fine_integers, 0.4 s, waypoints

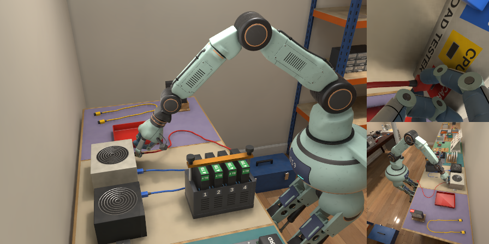R 650 -117 60, 51 -10 -85, 85 -10 52, 25, tips 0 29 102, 11 -8 139, -19 -6 143. Base. Camera 688 898 757, -18 -85 -49, -98 22 -2
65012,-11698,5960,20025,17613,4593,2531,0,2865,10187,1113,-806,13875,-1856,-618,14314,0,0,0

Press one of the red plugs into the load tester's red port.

65346,-11859,5947,19955,17703,4615,1070,0,2858,10193,-1039,-608,12652,705,-428,13208,5,10,4
